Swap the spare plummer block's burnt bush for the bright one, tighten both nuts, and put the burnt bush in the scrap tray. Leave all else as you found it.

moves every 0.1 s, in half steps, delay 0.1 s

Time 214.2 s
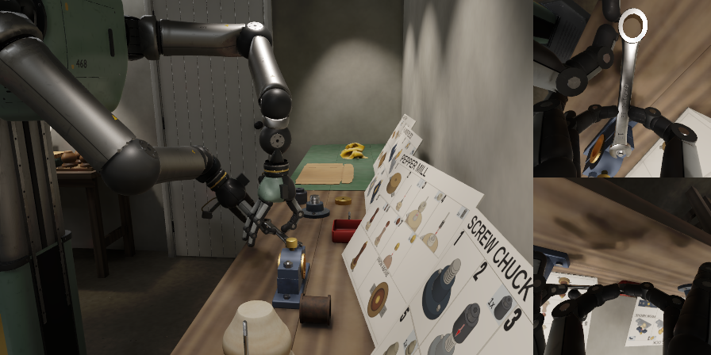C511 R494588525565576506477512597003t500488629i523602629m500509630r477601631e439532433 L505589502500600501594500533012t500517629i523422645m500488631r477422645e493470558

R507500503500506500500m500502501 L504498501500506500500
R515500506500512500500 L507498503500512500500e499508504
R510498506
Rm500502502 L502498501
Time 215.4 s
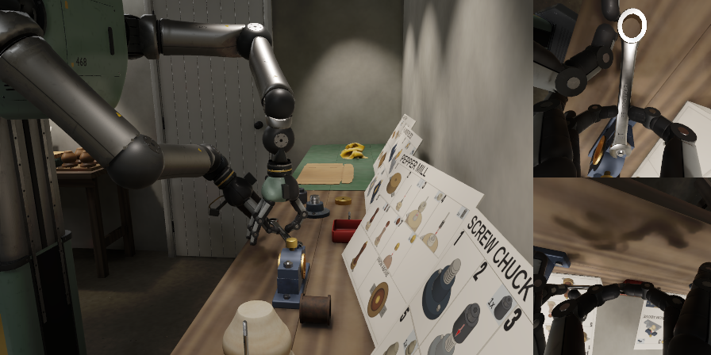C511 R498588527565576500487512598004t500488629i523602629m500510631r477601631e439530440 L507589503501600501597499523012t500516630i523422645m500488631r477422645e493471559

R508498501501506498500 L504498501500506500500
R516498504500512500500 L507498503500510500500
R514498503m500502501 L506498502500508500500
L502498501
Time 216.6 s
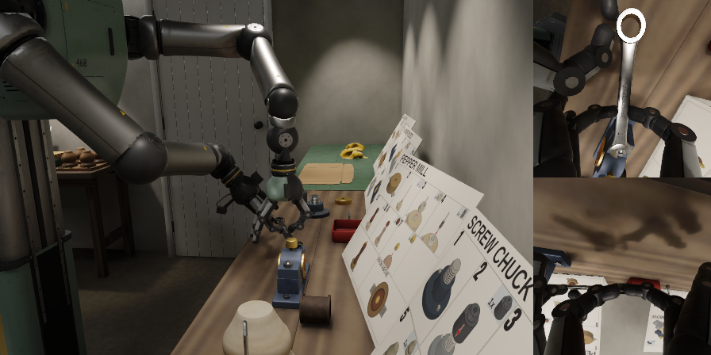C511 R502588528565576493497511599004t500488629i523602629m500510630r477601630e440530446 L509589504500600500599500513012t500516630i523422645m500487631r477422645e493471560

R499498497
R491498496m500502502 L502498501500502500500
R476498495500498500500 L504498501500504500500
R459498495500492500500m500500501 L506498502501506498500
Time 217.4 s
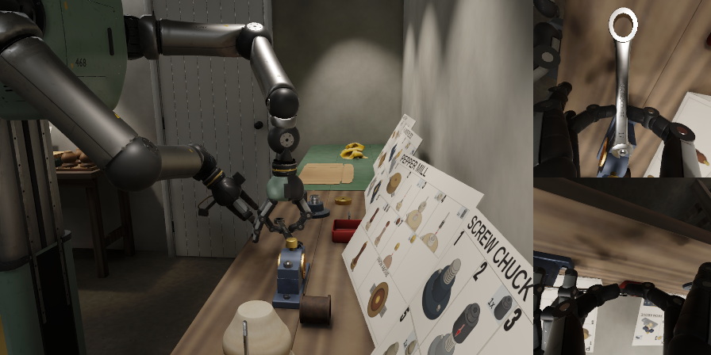C511 R489588526565576502483511598005t500488629i523602629m500511631r477601630e439531438 L510589504500600500600500506012t500515629i523422645m500485632r477422645e493471559

R440494483500470500500 L510496502501504498500m500518489
R451496483500474500500 L512496503501504498500
R465498484500480500500 L512498503501506498500
R480500490499488502500
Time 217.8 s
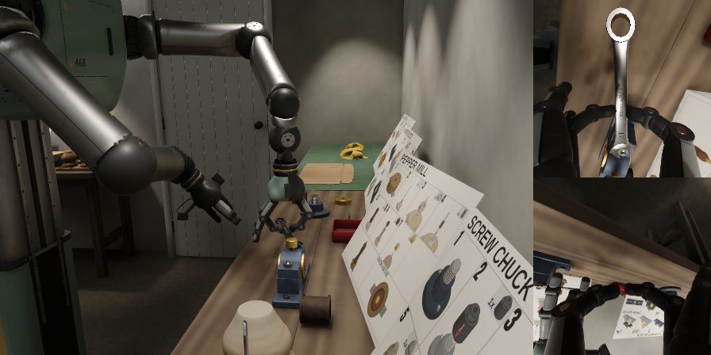C511 R476587522564575517462511592005t500488629i523602629m500511631r477601630e441529424 L510589504500600501600500502012t500514629i523422645m500485632r477422645e493470559

hold
hold
hold
hold
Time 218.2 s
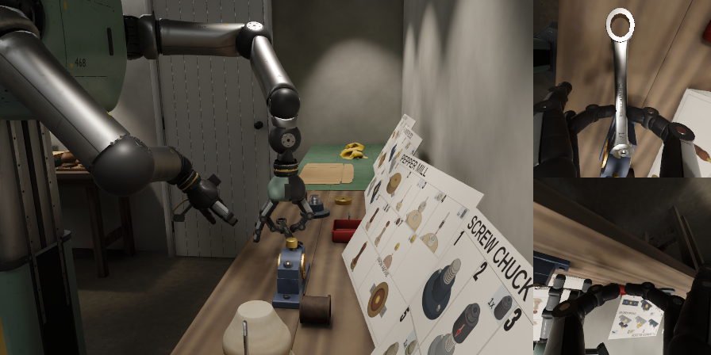C511 R476587522563576518460511591005t500488629i523602629m500511631r477601630e440529423 L511589504500600501600500502012t500514629i523422645m500485632r477422645e493470558

R513500505505504498500 L507496503500498500500m500518488
R527500508509508495500 L506496502500496500500
R542502513506516496500 L504498501499496497500
R552504516503524499500 L503498503499496497500t500496498
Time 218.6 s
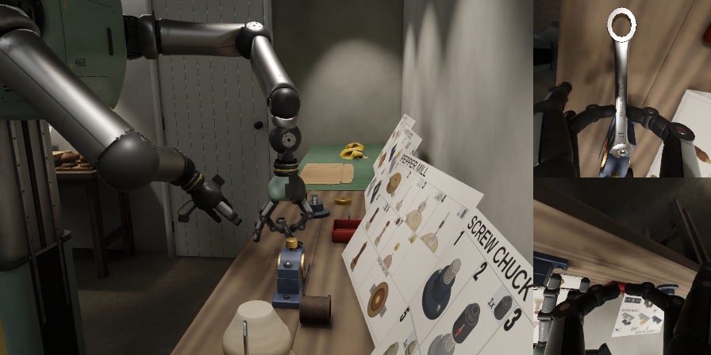C511 R481587524566574517466509594005t500488629i523602629m500511631r477601630e442528426 L511589504500600501600500504012t500514629i523422645m500485632r477422645e493470559

R558504517500528500500 L501496503500496500500
R559504515500530500500 L499496502500496500500m500518488
R556502511500528500500 L499498502501496498500
R550502509500524500500 L497498501501496498500
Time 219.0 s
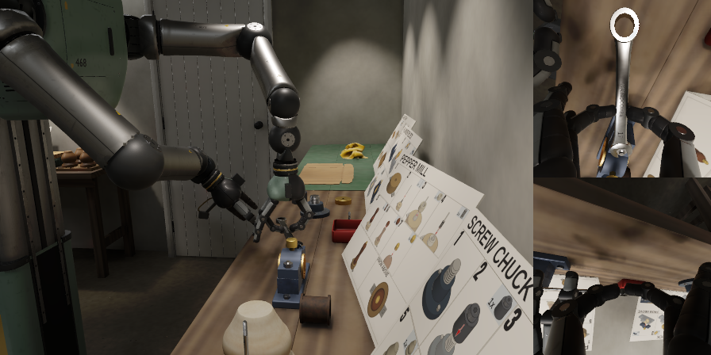C511 R495588527567574502487508599005t500488629i523602629m500511631r477601630e441530438 L510589504501600500600499507012t500514629i523422645m500485632r477422645e493471560

R538500507500518500500 L497498501500496500500
R526498504500512500500 L498498499500496500500
R516498502 L498498499
R510498502 L498498499502498501500
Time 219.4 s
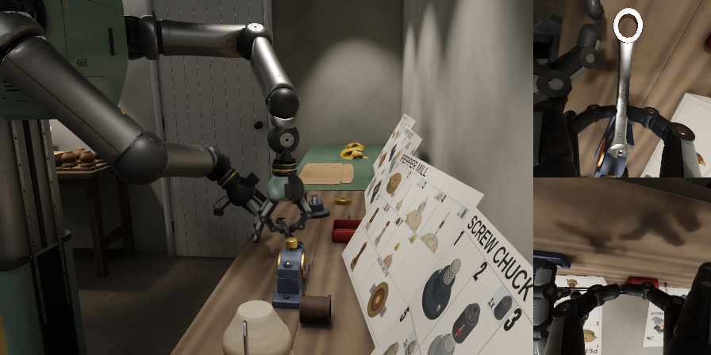C511 R502588528567574496497508600005t500488629i523602629m500511631r477601630e441529444 L510589504501600500600499509012t500515630i523422645m500486632r477422645e493471560

hold
hold
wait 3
R497498497
hold
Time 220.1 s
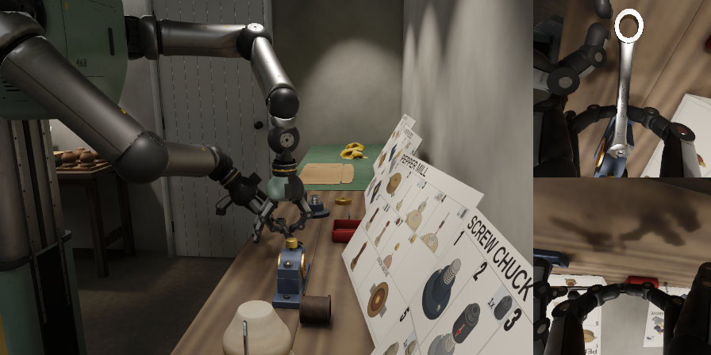C511 R502588528567574496497508600005t500488629i523602629m500511631r477601630e441529445 L510589504500600501599499510012t500515630i523422645m500486632r477422645e493471559

hold
hold
R503498499
R506498500 L500498500500502500500
R511498500
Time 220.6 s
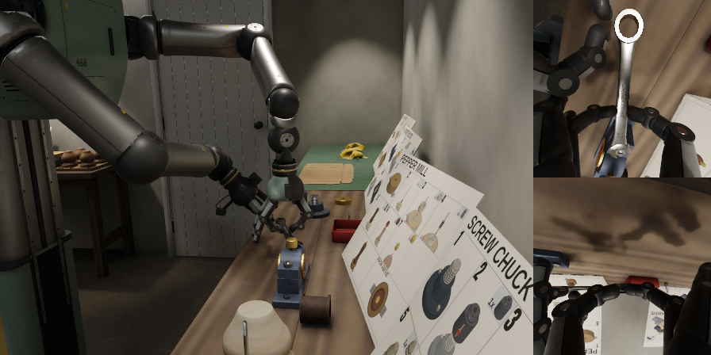C511 R503588528567574496497508600005t500488629i523602629m500511631r477601630e441529445 L510589504500600501600499510012t500515630i523422645m500486632r477422645e493471559

R511498500
R512498498 L500498500500502500500m500518488
R513498499
hold
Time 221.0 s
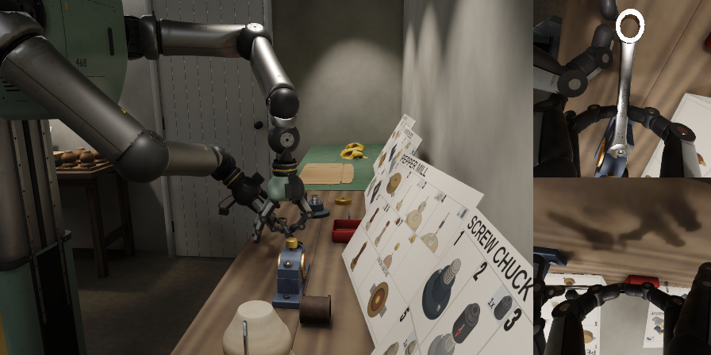C511 R505588528567574496497508600004t500488629i523602629m500510630r477601630e441529446 L510589504501600501600499508011t500516630i523422645m500487631r477422645e493471559

hold
L498498499
hold
R505498498500502500500t500500501
R507498499500504500500 L500498500500502500500
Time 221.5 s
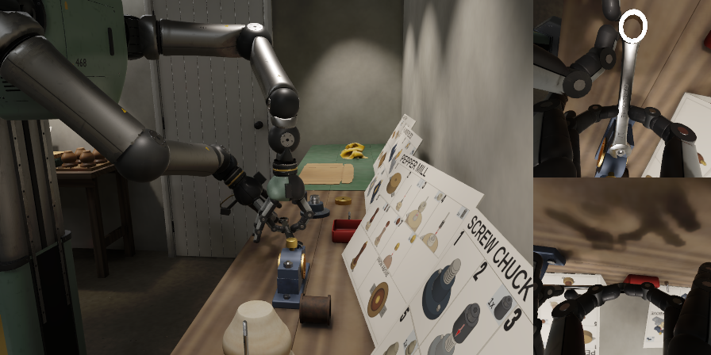C511 R505588529567574496497508600004t500488628i523602629m500510630r477601630e441529446 L510589504501600501600499508011t500517630i523422645m500488631r477422645e493471559

R511498500500506500500 L504498500500506500500
R512498498501506498500 L504498500500506500500
R512498498501506498500 L504498500500504500500
Rm500500501
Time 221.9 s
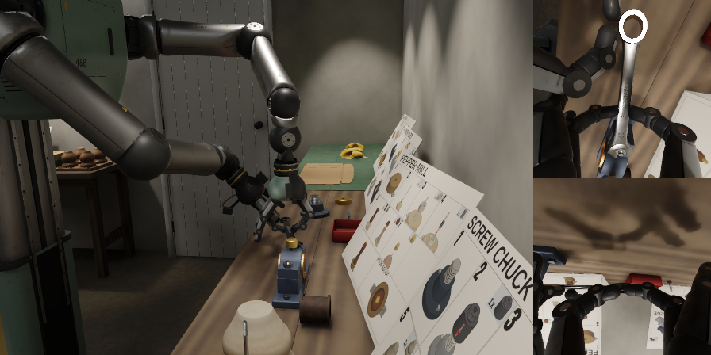C511 R507588529567574493500508600004t500489629i523602629m500510630r477601630e441528448 L511589504501600501600499504011t500517630i523422645m500488631r477422645e493470559

Rt500499501 L500498500500502500500
hold
hold
R499500497
R493500497
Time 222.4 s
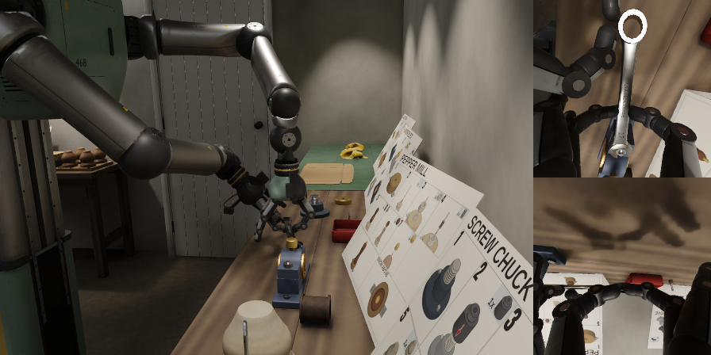C511 R507588529567574493501508600003t500489629i523602629m500510631r477601630e441528448 L511588504501600501600499503011t500517630i523422645m500488631r477422645e493470559

R489498496t500499501
R486498497 L500498500500498500500
R483498500t500500499
R480498501t500500499m500500499 L500496500500498500500
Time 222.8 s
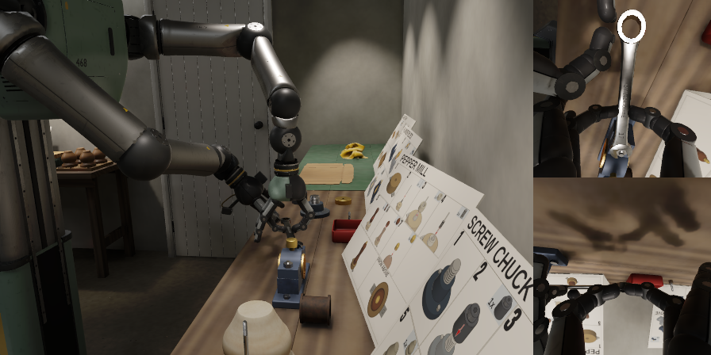C511 R506588528567574493502508600004t500488630i523602629m500510631r477601630e441528448 L511589504500600501600500503011t500517630i523422645m500488631r477422645e493470559

R480498501 L499496502t500492496m500515489
R482498502 L499498504500498500500
R488498504 L498498506
R491498505 L497498507
